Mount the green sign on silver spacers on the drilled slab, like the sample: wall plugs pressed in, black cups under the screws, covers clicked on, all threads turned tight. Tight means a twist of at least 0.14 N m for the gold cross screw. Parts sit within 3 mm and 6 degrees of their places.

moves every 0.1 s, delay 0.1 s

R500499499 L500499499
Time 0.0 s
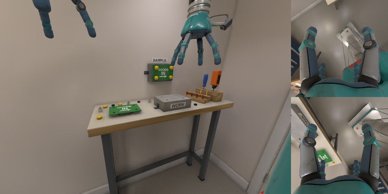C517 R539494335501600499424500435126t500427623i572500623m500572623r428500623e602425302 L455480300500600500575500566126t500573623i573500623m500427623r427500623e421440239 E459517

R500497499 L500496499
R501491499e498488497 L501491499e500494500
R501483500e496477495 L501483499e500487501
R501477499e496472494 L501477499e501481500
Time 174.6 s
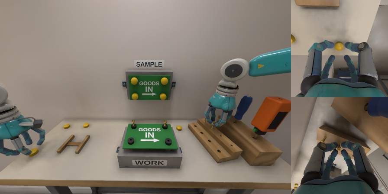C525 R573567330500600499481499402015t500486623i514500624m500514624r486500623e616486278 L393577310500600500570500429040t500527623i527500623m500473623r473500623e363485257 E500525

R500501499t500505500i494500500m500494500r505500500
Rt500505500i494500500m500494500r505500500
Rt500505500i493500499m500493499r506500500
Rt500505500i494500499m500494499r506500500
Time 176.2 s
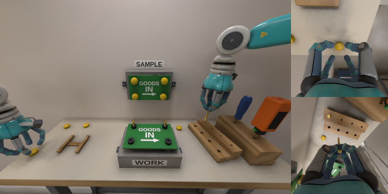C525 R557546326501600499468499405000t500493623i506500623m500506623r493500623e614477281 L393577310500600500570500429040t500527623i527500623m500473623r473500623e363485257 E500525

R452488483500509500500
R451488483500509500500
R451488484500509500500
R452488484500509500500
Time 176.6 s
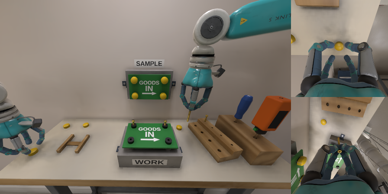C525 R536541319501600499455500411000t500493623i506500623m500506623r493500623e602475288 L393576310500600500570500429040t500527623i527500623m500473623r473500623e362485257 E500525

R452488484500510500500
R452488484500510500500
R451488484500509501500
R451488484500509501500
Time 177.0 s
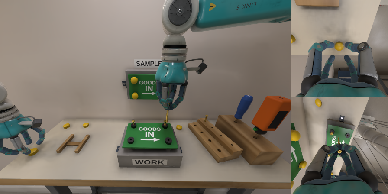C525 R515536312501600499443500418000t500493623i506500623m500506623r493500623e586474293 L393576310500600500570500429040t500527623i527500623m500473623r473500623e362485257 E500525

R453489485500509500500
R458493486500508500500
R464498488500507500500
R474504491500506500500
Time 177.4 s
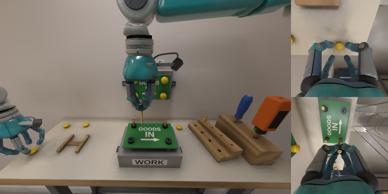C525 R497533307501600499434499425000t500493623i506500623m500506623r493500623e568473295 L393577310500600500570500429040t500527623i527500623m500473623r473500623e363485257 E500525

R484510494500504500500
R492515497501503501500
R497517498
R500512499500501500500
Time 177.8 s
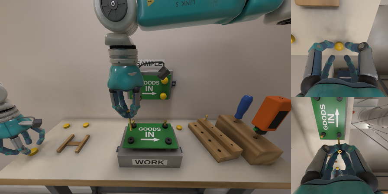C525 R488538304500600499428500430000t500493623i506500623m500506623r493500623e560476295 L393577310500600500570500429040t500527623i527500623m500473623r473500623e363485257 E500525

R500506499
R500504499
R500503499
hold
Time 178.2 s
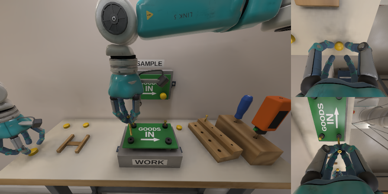C525 R488542304501600499428500431000t500493623i506500623m500506623r493500623e559478295 L393577310500600500570500429040t500527623i527500623m500473623r473500623e363485257 E500525

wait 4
R500500500
R500502500499500501500
R500504499498500502500
R501504500497500502500
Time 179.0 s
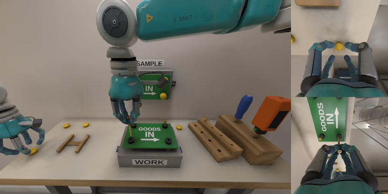C525 R488543304500600498428499431000t500493623i506500623m500506623r493500623e559479295 L393577310500600500570500429040t500527623i527500623m500473623r473500623e363485257 E500525

R501504500
R500505499499500501500
R500505499499500501500
R500504499
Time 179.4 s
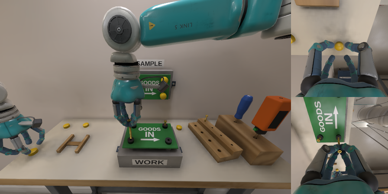C525 R488545305498600495428495431000t500493623i506500623m500506623r493500623e560481294 L393577310500600500570500429040t500527623i527500623m500473623r473500623e363485257 E500525

R500504499
R500505499
R500504499
R500504499
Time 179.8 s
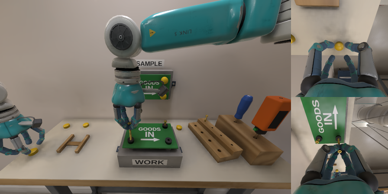C525 R488547305497600495428494431000t500493623i506500623m500506623r493500623e560483294 L393577310500600500570500429040t500527623i527500623m500473623r473500623e363485257 E500525

R500504500
R500504500
R500504499
R500505499
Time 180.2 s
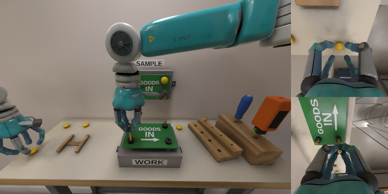C525 R488550305497600494428494431000t500493623i506500623m500506623r493500623e560484294 L393577310500600500570500429040t500527623i527500623m500473623r473500623e363485257 E500525

R500505499
R501504499
R500503500
R499502503
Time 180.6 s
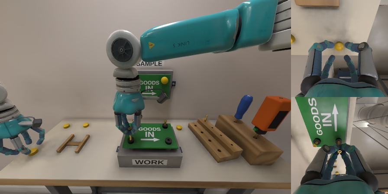C525 R488552305497600495428494431000t500493623i506500623m500506623r493500623e560486294 L393577310500600500570500429040t500527623i527500623m500473623r473500623e363485257 E500525

R498500502
R497499498
R497499496
R500500495
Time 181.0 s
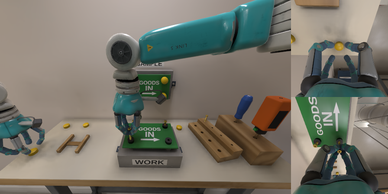C525 R487554305497600494428494431000t500493623i506500623m500506623r493500623e559486293 L393577310500600500570500429040t500527623i527500623m500473623r473500623e363485257 E500525

R502499495
R504499496
R505499498
R505499500
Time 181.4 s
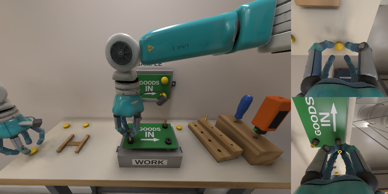C525 R488554304497600495428494431000t500493623i506500623m500507624r493500623e560486294 L393577310500600500570500429040t500527623i527500623m500473623r473500623e363485257 E500525

R503499502m501486492r512500493
R501499504t500508495i487500492m501488493r510500494
R499499504t500506496i489500494m501490495r508500496
R497499500m501490495
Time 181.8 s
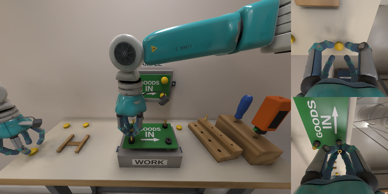C525 R489554305497600495428494431000t500493623i506500623m500507624r493500623e561486294 L393577310500600500570500429040t500527623i527500623m500473623r473500623e363485257 E500525

R497500497m501490495
R498502497t500507496m501490494
R500504498
R500504499m501489494r510500495
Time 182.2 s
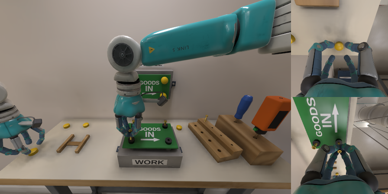C525 R488555305497600495428494431000t500493623i506500623m500507624r493500623e560487293 L393577310500600500570500429040t500527623i527500623m500473623r473500623e363485257 E500525

R500504500i489500493m501489494
R500504499i488500493m501489494r510500494
R500504499t500508496m501488494
R500505499r511499494
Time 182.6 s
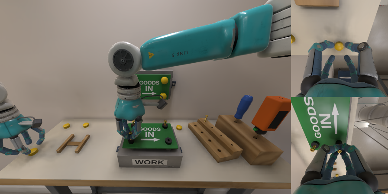C525 R488557304497600495428494431000t500493623i506500623m500507624r493500623e560488293 L393577310500600500570500429040t500527623i527500623m500473623r473500623e363485257 E500525

R500504500m501488493
Rt500508495i487499492m501487492
R500499499m501487492r512499493
hold
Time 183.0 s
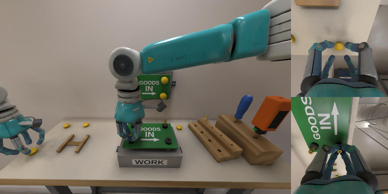C525 R488559305497600495428494431000t500493623i506500623m500506624r493500623e559489293 L393576310500600500570500429040t500527623i527500623m500473623r473500623e362485257 E500525

Rm501487492
Rt500506497i490500495m501491495r509500496
Rt500502499i497500499m500497499r503500499
R500498499t500499500i501500500m500501500r499500500
Rt500498500i502500500m500502500r498500500
Rt500497499i503500499m500503499r497500499
Rt500496499i505500499m500505499r496500499
Rt500491500i511500500m500511500r490500500
Ri509500500m500509500r491500500
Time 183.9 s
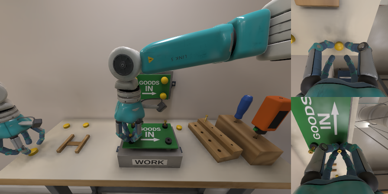C525 R488559304497600495428494431009t500488622i511500623m500511623r489500623e559489293 L393577310500600500570500429040t500527623i527500623m500473623r473500623e363485257 E500525

R500496500
R500488499
R501480499
R504477501500499500500
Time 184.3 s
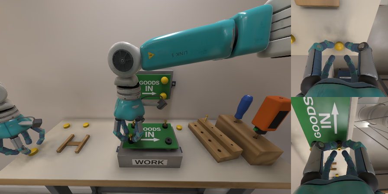C525 R488557304497600494428494431023t500482623i518500623m500518623r481500623e559488293 L393577310500600500570500429040t500527623i527500623m500473623r473500623e363485257 E500525

R509479503i499500500m500499500
R517483507500499499500t500504499i494500498m500494498r505500498
R526487511501498499500t500499500i499500500m500499500r499500500
R537493516501498500500t500503499i496500498m500495498r504500498
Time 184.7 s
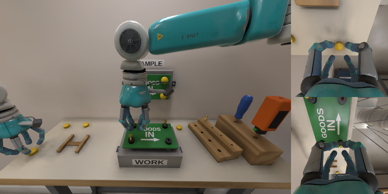C525 R492549306498600495429495430022t500482623i517500623m500517623r482500622e564483294 L393577310500600500570500429040t500527623i527500623m500473623r473500623e363485257 E500525

R544498518500498500500t500499501i502500501m500502501r499500501
R548500520500497500500
R548500520501497499500
R548501521501497499500
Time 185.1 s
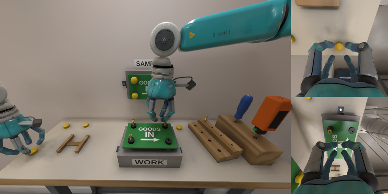C525 R513548316498600495432495427021t500483623i516500623m500516623r482500623e580481294 L393577310500600500570500429040t500527623i527500623m500473623r473500623e362485257 E500525

R548501521501497499500
R548501521501498500500i501500500
R548500521501498500500
R548501520501497499500
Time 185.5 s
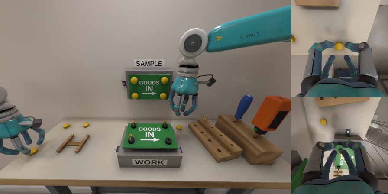C525 R535549325499600497435497424022t500482623i517500623m500517623r482500623e595480291 L393577310500600500570500429040t500527623i527500623m500473623r473500623e362485257 E500525

R548501521501497499500
R549501521501498499500
R548501520501498499500
R542504518501497500500
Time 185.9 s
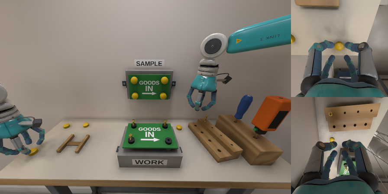C525 R556550334500600498438498422022t500482623i518500623m500517623r482500623e605479286 L393577310500600500570500429040t500527623i527500623m500473623r473500623e363485257 E500525

R535508515501498500500
R525513510501499499500
R516516507501499499500
R507518503
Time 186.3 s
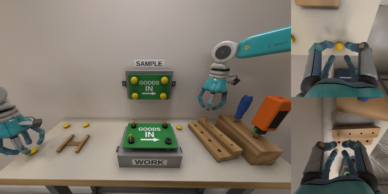C525 R570555340501600499440499420022t500482623i518500623m500517623r482500623e609481283 L393576310500600500570500429040t500527623i527500623m500473623r473500623e362485257 E500525

R502517500
R500509499500499500500
R500502499
hold
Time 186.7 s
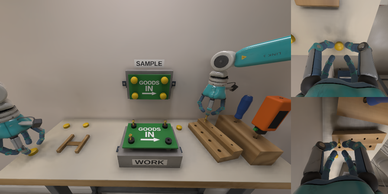C525 R571561341501600499441499419022t500482623i518500623m500517623r482500623e608485283 L393577310500600500570500429040t500527623i527500623m500473623r473500623e362485257 E500525

hold
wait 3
R500506499
R500513500t500505500i496500500m500496500r504500500
R500515500t500506500i495500500m500495500
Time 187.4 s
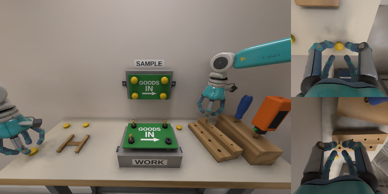C525 R571563341501600498441499419021t500483623i518500623m500517623r482500623e608485284 L393577310500600500570500429040t500527623i527500623m500473623r473500623e363485257 E500525

R499511499t500506500m500494500r505500500
R500505498t500506500i495500500m500494500r505500500
Rt500506500i495500500m500494500r505500500
Rt500506500i495500500m500494500r505500500
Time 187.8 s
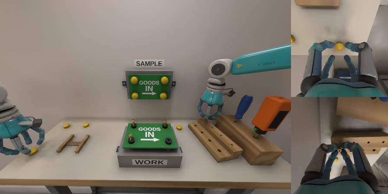C525 R571567341501600498441499419009t500489624i513500623m500512624r487500623e607488284 L393577310500600500570500429040t500527623i527500623m500473623r473500623e363485257 E500525

Rt500506500i495500500m500494500r505500500
Rt500501499i494500500m500498499r505500500
R500497499i494500499r506500499
R500491499t500502498m500496498
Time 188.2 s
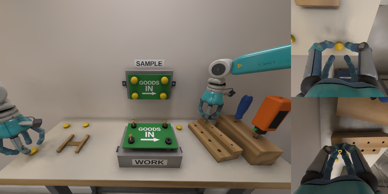C525 R571567341501600499441499419003t500493624i508500624m500509625r491500624e607488284 L393577310500600500570500429040t500527623i527500623m500473623r473500623e363485257 E500525

R499482500t500508497i494500496m500490495r506500496
R499474499t500511495i489500493m500485492r510500493
R499469498t500512494i486500491m500482490r513500491
R497469496500501500500
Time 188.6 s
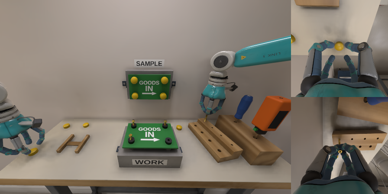C525 R571561341501600499441499419000t500495624i507500624m500508624r493500623e608485283 L393577310500600500570500429040t500527623i527500623m500473623r473500623e363485257 E500525

R492473493500502500500m500483491r512500493
R484477488500502500500
R475479482500503500500m500483490
R468480476500503500500e497487503
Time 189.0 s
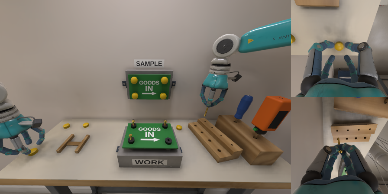C525 R567549338501600499439500420000t500495623i507500623m500508625r494500622e610479283 L393577310500600500570500429040t500527623i527500623m500473623r473500623e362485257 E500525

R463482472500503500500
R460484471499503500500
R459485470499504500500
R459485470500504500500
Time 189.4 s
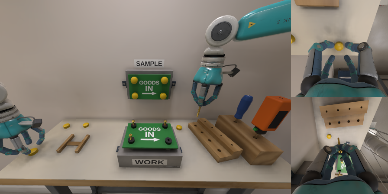C525 R549541326501600499435500424000t500495623i507500623m500508624r494500622e608474285 L393576310500600500570500429040t500527623i527500623m500473623r473500623e362485257 E500525

R460484471500503500500
R460484470500503500500
R460485471500504500500
R464490474i487501492r511501494
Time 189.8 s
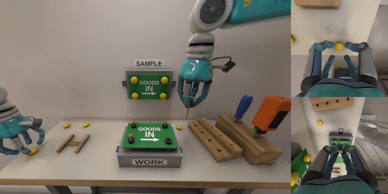C525 R531535313501600499431500428000t500495623i507500623m500508624r494500622e600471289 L393576310500600500570500429040t500527623i527500623m500473623r473500623e362485257 E500525

R470495478499502501500
R478502483499502501500
R486508489500502500500i487501492m500482490r511501494
R493514494i487501492r511501494
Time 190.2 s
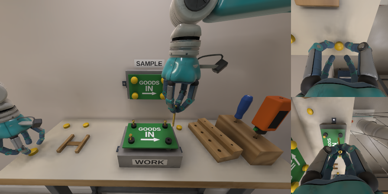C525 R519534305501600499429500430000t500495623i506500623m500508624r493500623e591471292 L393576310500600500570500429040t500527623i527500623m500473623r473500623e363485257 E500525

R497516497i487501492r511501494
R499513498i487501492m500482489r511501493
R500508499i487502492r511502493
R500504500i487502492r511502493
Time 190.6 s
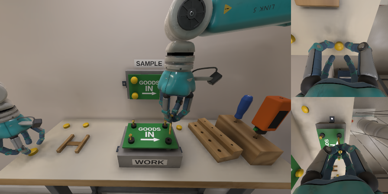C525 R518540304501600499428500430000t500495623i506500623m500508625r494500623e588475293 L393576310500600500570500429040t500527623i527500623m500473623r473500623e362485257 E500525

R500502500i487502492r511502494
R500501499i487502492r511502494
Ri487502492r511502494
Ri487502492r511502493
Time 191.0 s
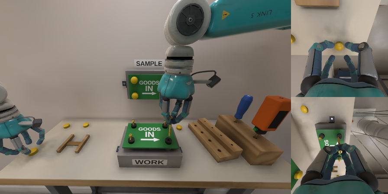C525 R518542304501600499428500430000t500495623i506500623m500508624r493500623e588476293 L393576310500600500570500429040t500527623i527500623m500473623r473500623e362485257 E500525

Ri487502492r511502493
Ri487502492r511502494
Ri487502492r511502494
Ri487502492r511502494
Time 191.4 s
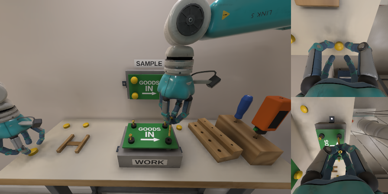C525 R518542304501600499428500430000t500495623i506500623m500508624r493500623e588476293 L393576310500600500570500429040t500527623i527500623m500473623r473500623e362485257 E500525

Ri487502492r511502494
Ri487502492r511502494
R501501500498501501500i487502492r511502494
R501503501497501502500i487502492r511502494
R501504501497500503500i487502492r511502494
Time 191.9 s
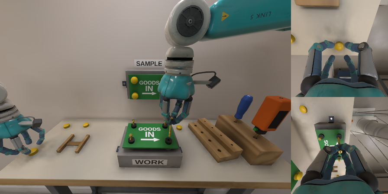C525 R518543304500600497427498431000t500495623i506500623m500508624r493500623e589477293 L393576310500600500570500429040t500527623i527500623m500473623r473500623e363485257 E500525

R501504500497500502500i487502492m500481489r511502494
R501504499497500501500i487502492r511502494
R500505499498500501500i487502492r511502494
R500505499499500501500i487502492r511502493
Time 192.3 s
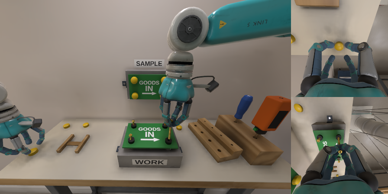C525 R518545304497600492428493431000t500495623i506500623m500508625r493500623e590479292 L393576310500600500570500429040t500527623i527500623m500473623r473500623e363485257 E500525

R500505499i487502492m500481488r511503493
R500504500i487503492r511503493
R500504500i487503492r511503494
R500504499i487503492r511503494
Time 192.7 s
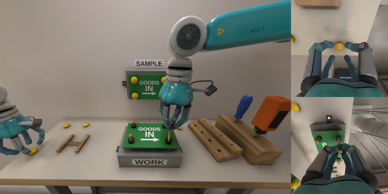C525 R518547305496600492428492431000t500495623i506500623m500508624r493500623e590481292 L393576310500600500570500429040t500527623i527500623m500473623r473500623e363485257 E500525

R500504499i487503492r510503494
R500504499i487503492r511503494
R500505499t500510495i487503492r511503494
R500505499i487503492r511503494
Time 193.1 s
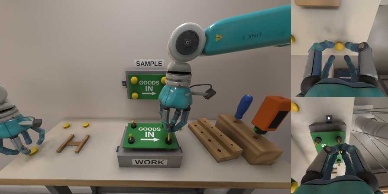C525 R518550304496600492428492431000t500495624i506500623m500508624r493500623e590482292 L393576310500600500570500429040t500527623i527500623m500473623r473500623e363485257 E500525

R500504499i487503492r511503494
R500504499t500510494i487503492r511503494
R500504500i487503492r511503494
R499503502i487503492r511503494
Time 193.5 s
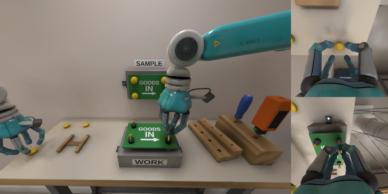C525 R518553304496600492428492431000t500495624i506500623m500508624r493500623e589484292 L393576310500600500570500429040t500527623i527500623m500473623r473500623e363485257 E500525

R499501503i487503492r511503494
R498500501i487503492r511503493
R497499497i487503492r511503493
R498499495i488503493r511503494
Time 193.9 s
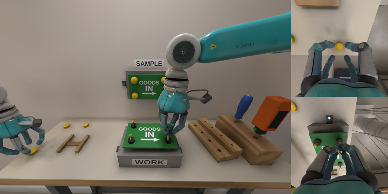C525 R518554305496600492428492431000t500495624i506500623m500508624r493500623e589485292 L393576310500600500570500429040t500527623i527500623m500473623r473500623e363485257 E500525

R501499494i488503493r511503494
R503499494i488503493r511503494
R504499497i488503493r511503494
R505499500i488503493r511503494
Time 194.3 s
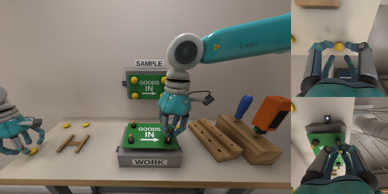C525 R518554303496600492428492431000t500495624i506500623m500508624r493500623e589485292 L393576310500600500570500429040t500527623i527500623m500473623r473500623e362485257 E500525

R504499501i488503493r511503494
R502499503i487503493r511503494
R500499504i487503493r510503494
R499499502i487503492r510503494
